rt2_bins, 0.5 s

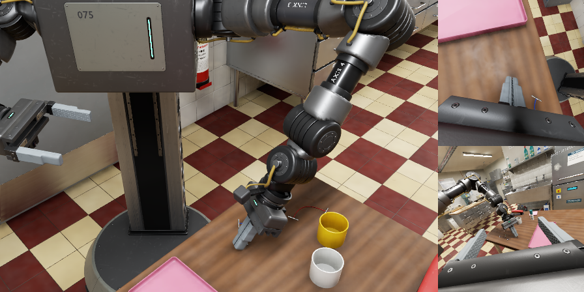R 460 -29 274, 19 98 -7, 98 -20 -8, 110. L 481 279 15, 15 -45 -88, -95 -30 0, 1. Camera 1082 230 719, -80 1 -60, 1 100 0

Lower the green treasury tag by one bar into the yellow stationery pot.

0 128 128 128 128 128 128 0 101 147 165 128 128 132 255
